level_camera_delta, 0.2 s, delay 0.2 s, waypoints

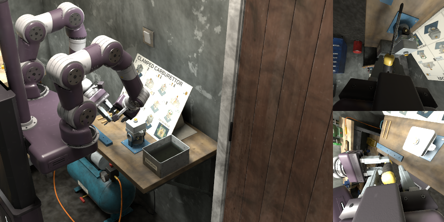R -200 1048 1562, -45 71 54, 76 62 -18, 55. L -229 1080 1594, 67 69 -29, 57 -22 79, 28. Base. Camera 1255, 0 55 83, 100 0 0

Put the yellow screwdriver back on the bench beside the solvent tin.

R589485412478500482525 L502500497507508499490 B500500501
